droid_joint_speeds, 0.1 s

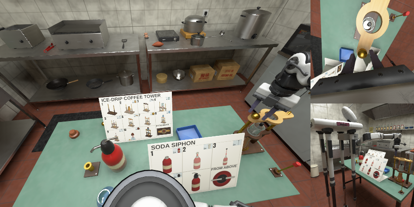R joints 105 111 -91 85 -69 91 40, 515 -486 1087, 0 0 -100, -86 -51 0, 43. Torso joints 683. Base. Head -7 46. Camera 250 -10 1476, 69 -8 -72, -12 -99 0

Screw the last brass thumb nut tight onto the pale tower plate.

[0.01, 0.15, 0.10, 0.05, 0.14, 0.07, -0.05, 0.43, -0.001, 0.000, 0.000, 0.00, 0.00, 0.00]
